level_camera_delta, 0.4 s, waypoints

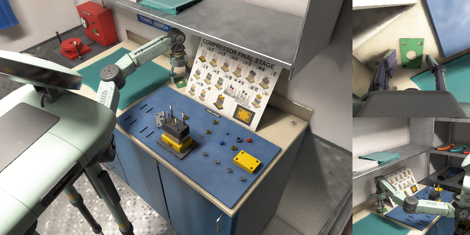R -54 880 1197, 0 100 0, -96 0 -28, 71. Base. Camera 912, -6 70 71, 100 9 0

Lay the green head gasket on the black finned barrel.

R500515500500500500501
